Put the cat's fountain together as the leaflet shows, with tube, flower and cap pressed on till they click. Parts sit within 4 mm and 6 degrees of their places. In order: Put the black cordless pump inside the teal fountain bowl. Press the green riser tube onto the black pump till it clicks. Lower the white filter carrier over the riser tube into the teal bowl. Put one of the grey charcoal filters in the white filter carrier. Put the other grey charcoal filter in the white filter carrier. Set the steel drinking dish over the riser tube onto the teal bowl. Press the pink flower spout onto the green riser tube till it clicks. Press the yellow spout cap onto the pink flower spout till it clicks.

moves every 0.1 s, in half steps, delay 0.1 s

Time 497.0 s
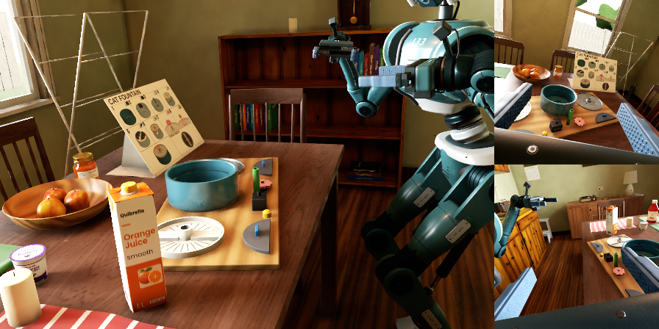C519 R566540623474514404404491525110e615595695 L561536484417507556556497583110e653588473

hold
B501502500
B504506499
B507511498
B511517497
B514522497
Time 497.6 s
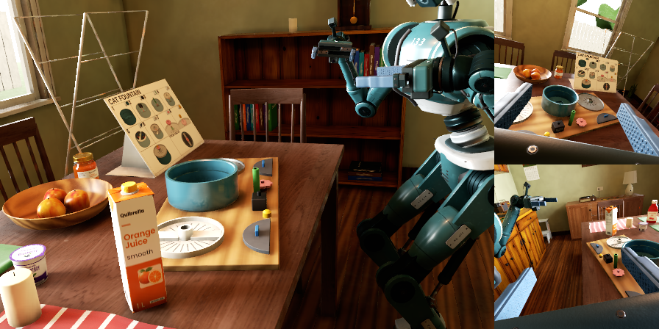C519 R565540620474514405404491525110e614595693 L559536482417507556556497583110e651588471

B517527496
B520531495
B522534494
B523536495
B524537495
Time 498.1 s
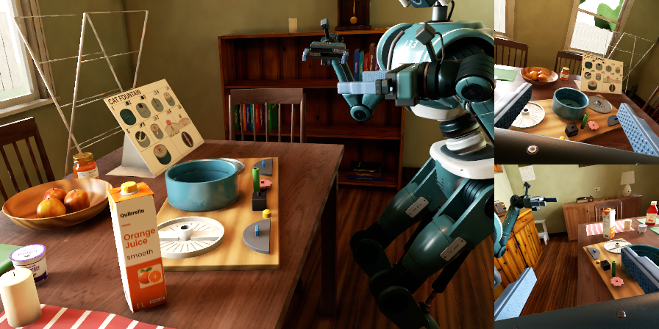C519 R555540606472514405404491527110e607595679 L547536468418507557557497582110e640588457

B524537494
B524536494
B523535494
B521533495
B519530495
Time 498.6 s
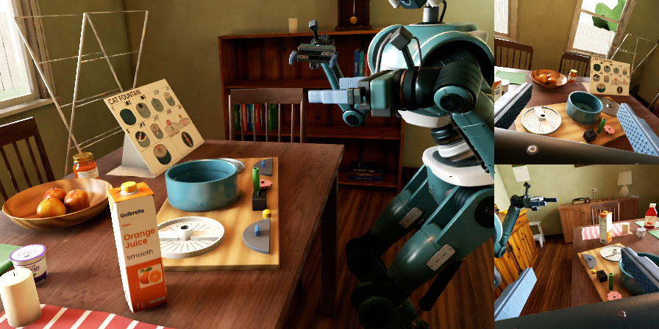C519 R543540589470514406405491529110e596595661 L532536451420507559559497581110e624588438

B516526496
B513521497
B510515498
B507510498
hold
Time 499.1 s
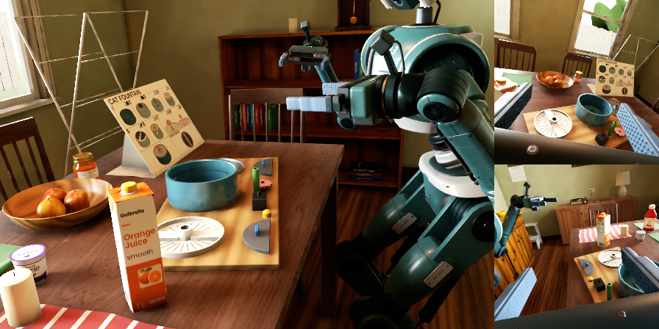C519 R535540579469514406405491530110e588595649 L523537441420507560560497580110e614588425

hold
hold
hold
hold
hold
hold
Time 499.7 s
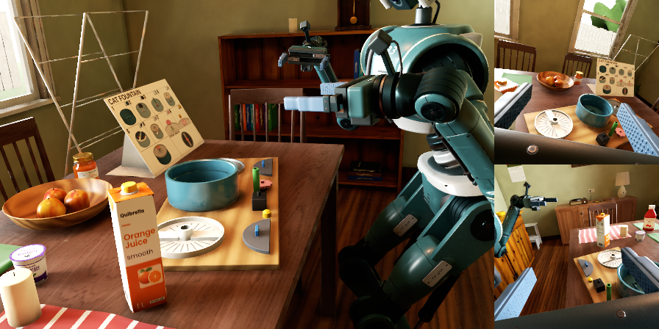C519 R535540579469514406405491530110e588595648 L522536440420507560560497580110e613588424

L487506516502504500460
L474518534502510498460
L462540552498520498460
L460560564491526496460
L463576571485528495464
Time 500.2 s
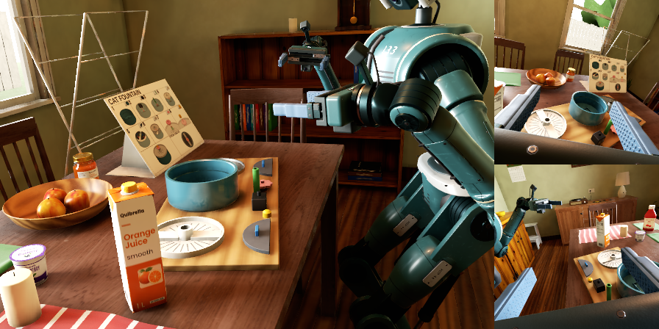C519 R535540579469514406405491530110e588595648 L517542448427508568568496573085e611588424

L467582573482528497500
L473588572478526498500
L477588571476524500500
L481588572470524499500
L483588574466524496500
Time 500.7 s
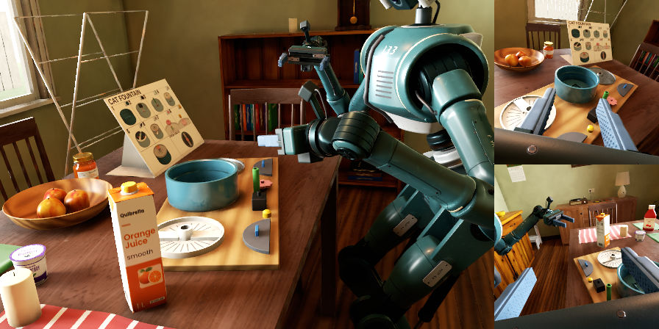C519 R535540579469514406405491530110e588595648 L509564468446524581584507554054e605586422

L484586576460524495500
L488582577457524492500
L493574574455522490500
L494564566455520490500e414462491
L497556562455520488500e400504525
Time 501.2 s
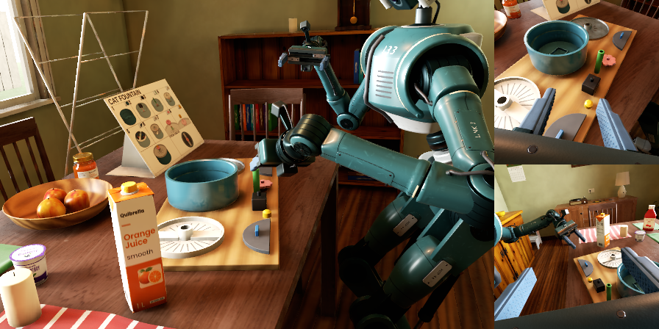C519 R535540579469514406405491530110e588595648 L505585488466556576594516530054e591575415

L497548564454520484500e386524547
L496542566453522481500e378514557
L495540564453522481500e376506569
L494540566453522481500
L494544570457522480500
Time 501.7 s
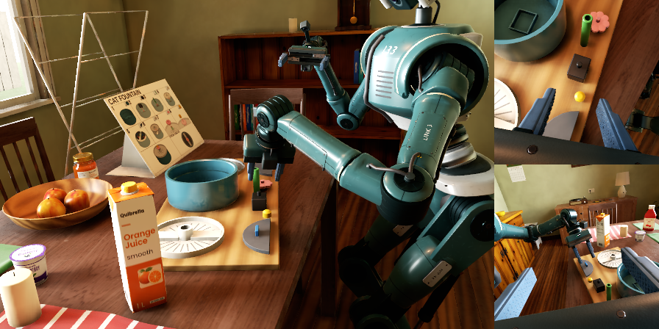C519 R535540579469514406405491530110e588595648 L504597506491586550600508504054e562577426

L491542561470516486500
L492540543
L496526522496500499500
L501510508500500500500
L500500502
